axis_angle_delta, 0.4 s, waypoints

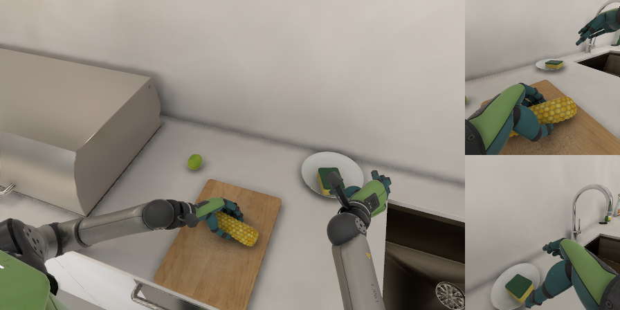R 767 38 175, 44 65 -62, 90 -36 26, 96, tips 15 -12 123, 21 105 125, 4 106 125, -13 107 122, -27 101 104. L 485 191 47, 34 -48 -81, -92 -35 -18, 40, tips 15 -19 125, 22 -76 126, 4 -74 125, -13 -71 122, -28 -72 109. Camera 232 -200 814, 39 58 -72, 81 -59 -4

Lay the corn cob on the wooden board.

right position: 0.0 0.0 0.0; thumb: 0.0 0.0 0.0; index: 0.0 0.1 0.0; middle: 0.0 0.0 0.0; ring: 0.0 0.0 0.0; little: 0.0 0.3 -0.1
left position: 0.0 0.0 -0.2; gripper: 4.2; thumb: 0.0 0.1 0.0; index: 0.0 -0.1 0.0; middle: 0.0 -0.1 0.0; ring: 0.0 -0.1 0.0; little: 0.0 -0.1 0.0
